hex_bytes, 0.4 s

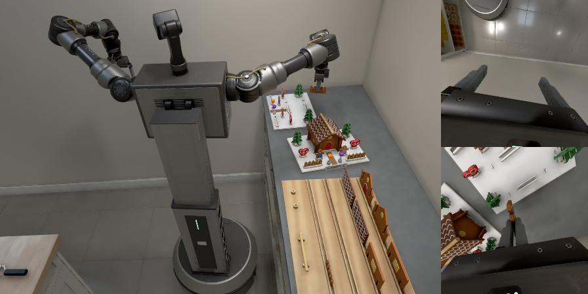R 436 991 1503, 1 100 1, 29 -1 96, 6. L -627 856 1566, 0 100 0, -99 0 11, 110. Base. Camera 1189, -7 67 74, 100 10 0

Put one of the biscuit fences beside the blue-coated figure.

A208CB8378027FD9D5F6F8008008008008008000008008007FE
